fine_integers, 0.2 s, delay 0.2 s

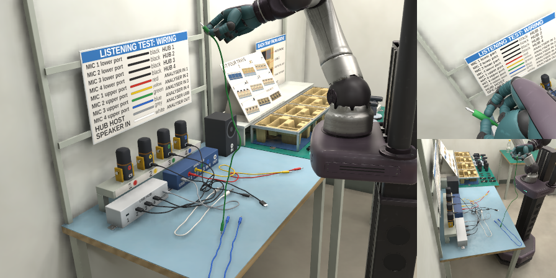R 418 180 601, 69 52 -50, 61 -80 0, 0, tips 18 37 106, 19 54 108, 7 45 62, -10 42 56, -22 42 51. Base. Camera 123 1210 729, 26 -90 -35, -96 -27 -4
41803,18031,60115,-23456,-7908,-13504,0,1794,3674,10588,1896,5448,10770,655,4534,6234,-1037,4246,5600,-2158,4150,5103,0,0,0

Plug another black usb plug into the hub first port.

41803,18033,60120,-23459,-7908,-13501,56,1744,5074,9794,2276,3751,9377,656,4537,6229,-1061,4274,5566,-2111,4147,5101,-1,-1,0
